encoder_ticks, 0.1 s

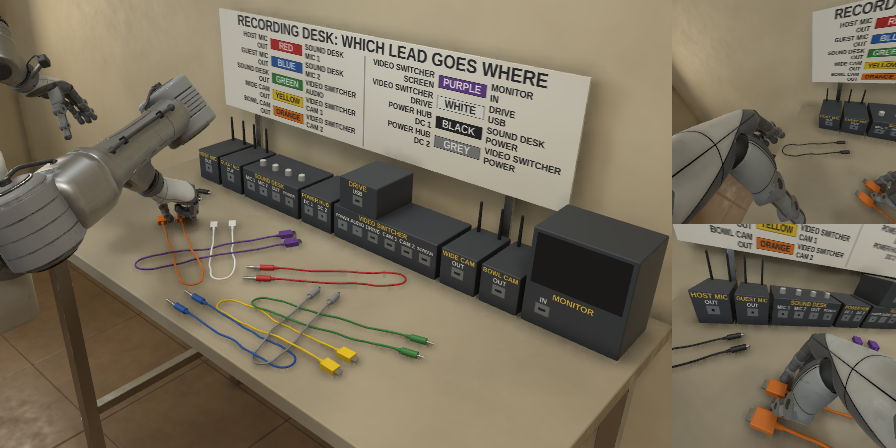R joints 104 -1 -105 66 -116 61 -40, 619 246 876, 19 38 -91, 89 -46 -1, 14, tips 15 29 134, 16 71 135, 7 47 80, -11 44 72. L joints 64 117 -63 123 -101 47 -95, 500 438 1093, 27 -32 -91, -77 -64 0, 104, tips 9 10 133, 25 -112 135, 6 -113 135, -11 -113 131. Torso joints 701. Base. Camera -210 -1039 1609, 65 60 -45, 68 -73 0
3235,2038,852,2801,730,2740,1594,14,15,29,134,16,71,135,7,47,80,-11,44,72,2778,3383,1328,3447,901,2586,965,104,9,10,133,25,-112,135,6,-113,135,-11,-113,131,701,0,0,2048

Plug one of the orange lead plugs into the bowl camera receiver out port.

3233,2034,849,2796,726,2741,1596,8,16,32,134,17,67,135,7,47,80,-11,44,71,2778,3381,1328,3445,902,2586,964,104,9,10,133,25,-112,135,6,-113,135,-11,-113,131,701,0,0,2048
